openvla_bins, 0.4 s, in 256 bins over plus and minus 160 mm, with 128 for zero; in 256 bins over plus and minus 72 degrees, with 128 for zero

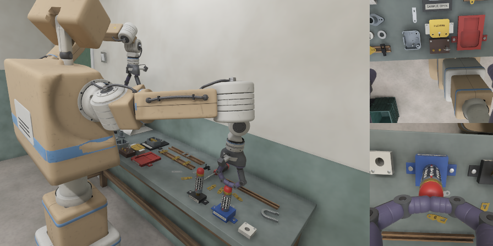R 153 224 783, -7 95 32, -72 -27 64, 0, tips 0 -7 128, 0 3 129. L -271 -157 1166, -8 95 32, 72 27 -64, 126, tips 0 75 146, 0 -74 147. Base. Camera 569, 7 -95 -32

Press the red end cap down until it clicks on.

128 123 126 128 128 128 0 128 128 128 128 127 128 128 128 127 128 128 128 255 128 128 128 128 128 128 128 128 128
